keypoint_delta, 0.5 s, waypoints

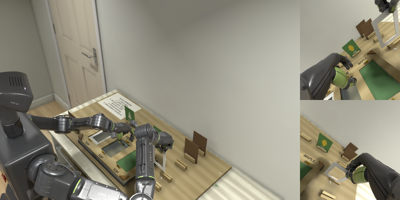R 43 924 928, 5 100 5, 74 -7 67, 0, tips 15 40 124, 24 53 126, 6 53 126, -10 41 58, -22 41 52. L -135 996 1066, 13 99 6, -81 14 -58, 35, tips 15 -22 125, 24 -72 125, 6 -72 125, -10 -40 66, -22 -40 59. Base. Camera 1977, -1 57 82, 100 2 0

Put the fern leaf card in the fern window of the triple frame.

R408505526527497534527490533t501507498i499495498m500496498r500500500l500500500 L511471622488498491485505496t500500500i500500500m500500500r500500500l500500500 B500500500
